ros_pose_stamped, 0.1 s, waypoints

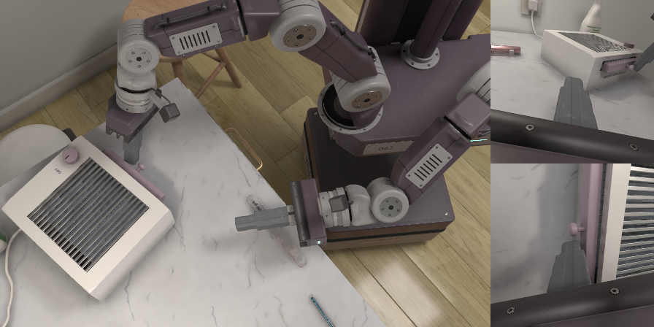R 187 -660 818, 29 -23 -93, 81 -47 36, 0. L 348 -458 829, 3 -99 -14, -100 -3 -1, 0. Camera 632 -477 1733, -41 4 -91, 9 100 0
right_pose: {position: {x: 0.1875, y: -0.6602, z: 0.8179}, orientation: {x: 0.853, y: 0.487, z: 0.069, w: 0.173}}
right_gripper: {position: 0.0000}
left_pose: {position: {x: 0.3478, y: -0.4579, z: 0.8293}, orientation: {x: 0.541, y: -0.527, z: 0.473, w: 0.454}}
left_gripper: {position: 0.0000}

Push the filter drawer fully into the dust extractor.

right_pose: {position: {x: 0.1953, y: -0.6686, z: 0.8179}, orientation: {x: 0.853, y: 0.487, z: 0.069, w: 0.176}}
left_pose: {position: {x: 0.3466, y: -0.4572, z: 0.8295}, orientation: {x: 0.541, y: -0.526, z: 0.475, w: 0.452}}
